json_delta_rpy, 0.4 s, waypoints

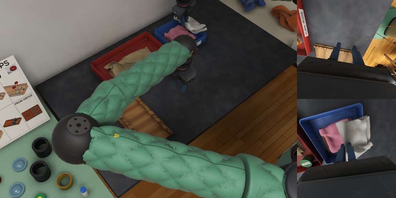R 919 -185 109, 0 -15 -99, 0 -99 15, 8. L 617 125 153, 0 0 -100, -100 0 0, 36. Base. Camera 106 683 1091, 46 -37 -81, -62 -78 0

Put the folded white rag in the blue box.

{"right": {"position": {"x": -0.5, "y": 29.3, "z": -24.3}, "rotation": {"roll": -3.4, "pitch": 0.1, "yaw": 0.0}, "grip": 0.05}, "left": {"position": {"x": -0.1, "y": 0.2, "z": -0.1}, "rotation": {"roll": 0.1, "pitch": 0.0, "yaw": 0.0}}}
